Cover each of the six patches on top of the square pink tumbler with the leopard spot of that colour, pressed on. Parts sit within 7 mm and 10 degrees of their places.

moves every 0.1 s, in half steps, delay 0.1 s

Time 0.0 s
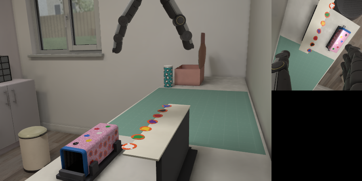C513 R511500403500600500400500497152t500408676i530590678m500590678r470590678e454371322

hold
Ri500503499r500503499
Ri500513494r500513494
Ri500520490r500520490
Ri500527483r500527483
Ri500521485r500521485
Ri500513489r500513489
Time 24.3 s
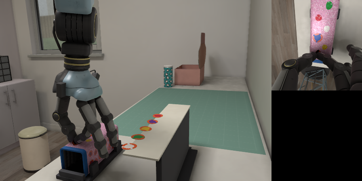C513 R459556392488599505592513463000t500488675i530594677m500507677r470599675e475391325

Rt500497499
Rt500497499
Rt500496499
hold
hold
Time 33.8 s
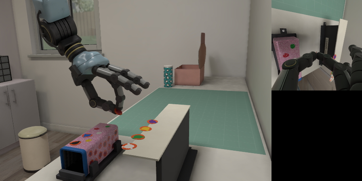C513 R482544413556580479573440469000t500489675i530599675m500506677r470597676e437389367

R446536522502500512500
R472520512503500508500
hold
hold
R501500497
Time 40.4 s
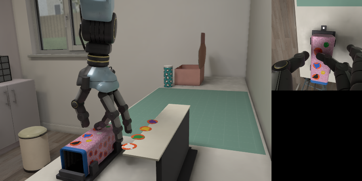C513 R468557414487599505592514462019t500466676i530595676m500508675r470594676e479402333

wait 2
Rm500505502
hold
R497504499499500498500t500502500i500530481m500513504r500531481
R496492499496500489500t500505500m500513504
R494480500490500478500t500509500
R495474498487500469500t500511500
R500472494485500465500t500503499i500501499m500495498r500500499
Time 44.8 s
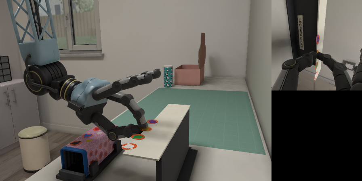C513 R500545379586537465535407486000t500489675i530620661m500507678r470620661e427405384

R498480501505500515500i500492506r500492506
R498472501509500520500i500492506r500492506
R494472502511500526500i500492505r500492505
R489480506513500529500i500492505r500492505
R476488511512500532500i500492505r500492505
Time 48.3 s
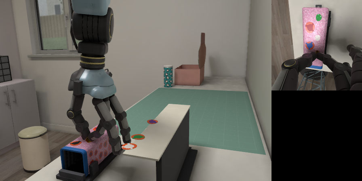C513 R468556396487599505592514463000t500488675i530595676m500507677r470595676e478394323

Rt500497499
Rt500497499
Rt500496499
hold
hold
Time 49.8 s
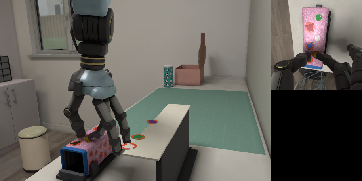C513 R468556396487599505592514463012t500471675i530595676m500507676r470595676e478395323

R489494504t500496500m500505502
R479498508m500505502
R483504506t500498500m500502501
R492510503
hold
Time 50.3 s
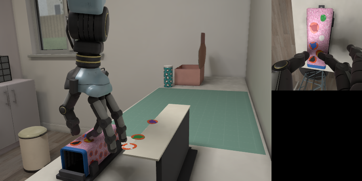C513 R465555397487599505592514463023t500466675i530595676m500513679r470595676e477393324

hold
R498504501m500501501
R501498497
R509498495
R513500495
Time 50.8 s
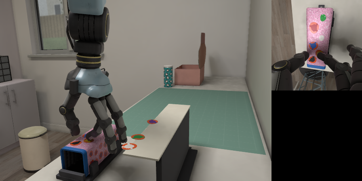C513 R465556396487599505592514463023t500466675i530595676m500511679r470595676e477394324

R509506497
R504510499
R496508501
R489506504m500502501
R477506508
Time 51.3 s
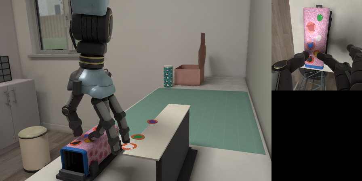C513 R467556396487599505592514463021t500466675i530595676m500510677r470595676e478394323

R472506510500500500500e484494525
R479506508e486496520
hold
Rm500501501
hold
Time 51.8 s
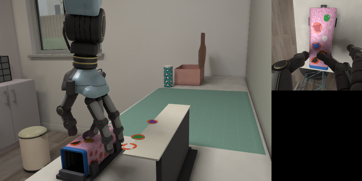C513 R463556398487599505592514463020t500466675i530595676m500509677r470595676e475393327

R496502501499500498500t500501500i500530481m500511501r500530481
R494492502496500489500t500504500
R494480502490500478500t500508500
R496472499487500471500t500510500m500505501e417450560
R500472494485500465500t500501500m500498500r500502498e424458553
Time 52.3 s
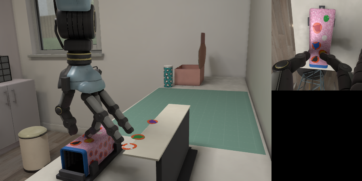C513 R462554398498600501593503462025t500470675i530623658m500519678r470624658e468388333

R512478485484500463500t500505498i500498501m500487496r500497503e422466556
R517482481484500463500t500501500i500501499m500501500r500500499
R521482475484500463500t500503501r500501499
R524482472484500461500t500502501m500507502
R527482469484500461500t500503501
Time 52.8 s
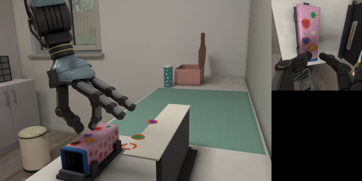C513 R467548392529595488588469464020t500475676i530625657m500518677r470624657e448380346

R531484468484500461500t500505498i500497503m500490497r500497503
R537484461484500461500t500501500i500499500m500501500r500500501
R540484458484500461500t500501500
R542484457484500461500i500502498
R539488456484500461500i500503497r500501499
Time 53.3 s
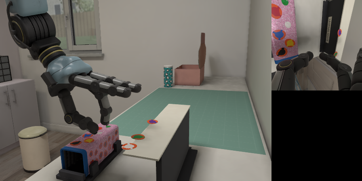C513 R477543383558578476572437471017t500478675i530620661m500518677r470624658e435380358

R538496459484500461500i500503497
R534502464484500461500i500505496
R531508469484502461500i500505496
R528512471484502463500
R522512477487500469500i500502498e494572560
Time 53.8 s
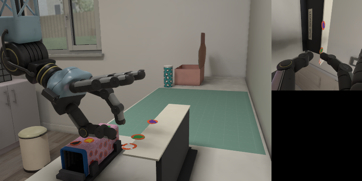C513 R487542373580551467547414480018t500478675i530624658m500520678r470623658e430391373

R513510483490500478500
R509506488493500488500
R503502497
hold
hold
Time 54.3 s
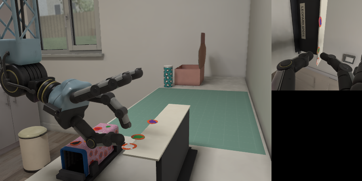C513 R490544370586537465535407486018t500478675i530624657m500520678r470623658e429403382

R515504495t500501500m500499500
R528508490t500504500m500496500
R530508489
R519504493t500504500m500496500
R508500497t500504500m500496500
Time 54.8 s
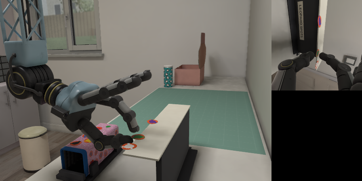C513 R495545369586537464535407486012t500481675i530624657m500517678r470623658e431404382

Rt500504500m500496500
Rt500504500m500496500
R499500498t500504500m500496500
Rt500504500m500496500
Rt500504500m500496500
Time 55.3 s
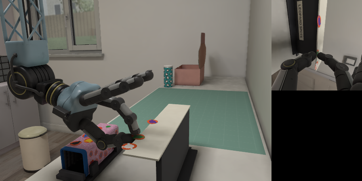C513 R495545368586537465535407486001t500487675i530624657m500511678r470623658e432404381

Rt500502500m500499500
Rt500506497i500497502m500489495r500499500
R500498500t500513493i500493506m500478488r500496503
R500488500505500507500t500519490i500492506m500470483r500493506
R500478500507500514500i500492506m500471484r500494505
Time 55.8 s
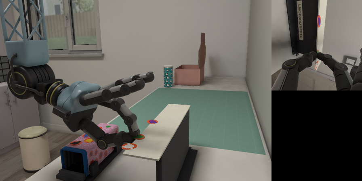C513 R495545368586538465535407486000t500489675i530620661m500509677r470617664e432404381

R498470501510500522500i500492506r500495504
R497472503510500526500i500492505r500495503
R495480515510500528500i500492505r500496503
R490490536513500529500i500492505r500497502
R481494566513500529500i500492505r500495503
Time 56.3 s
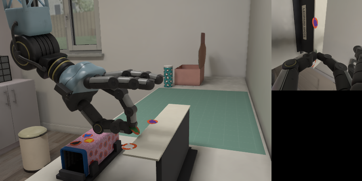C513 R494539370575558469554418478000t500490674i530608669m500507677r470610669e434388367

R474494592512500528500i500492505r500498501
R469498603511500526500i500492504r500498501
R469504603508500523500r500497502e514502493
R468514601508500521500e519518506
R468526601509500518500i500497501e519530518
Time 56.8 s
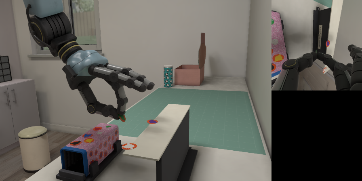C513 R486540395560576475570435471000t500490674i530597675m500507677r470605672e435383361

R468536599508500516500e519540529
R468542593507498512500r500501499e519546534
R474538575506498511500e513542529
R481528554505500507500r500500499e508532523
R489514528r500498501
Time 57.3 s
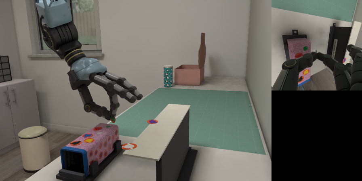C513 R478549418550584479578446468000t500490674i530594676m500507677r470604673e440393368

R496506508501498502500r500496502
Rr500495503
hold
R500500500503500503500t500515493m500475487
R500506500507500514500t500512494m500480489r500499500
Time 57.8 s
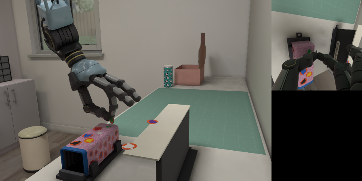C513 R477551420549585480579447468000t500490674i530594676m500507677r470598675e441395370

R503512497512500528500t500510496m500483492
R503514497515500535500t500509496m500485493
R503510497516500539500t500508497m500487494r500498501
R502506499516500539500t500507497m500488494r500497501
R504506499516500539500m500489495
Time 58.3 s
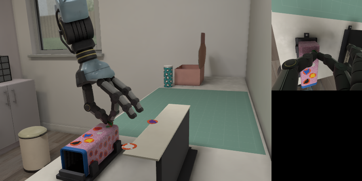C513 R477553420525596490589473464000t500490675i530594676m500508677r470597676e454394359

R502506499516500539500t500506497
R502508499516500537500m500490495
R506516498513500536500t500506498m500490496
R506518498512500532500
R506512498509500520500
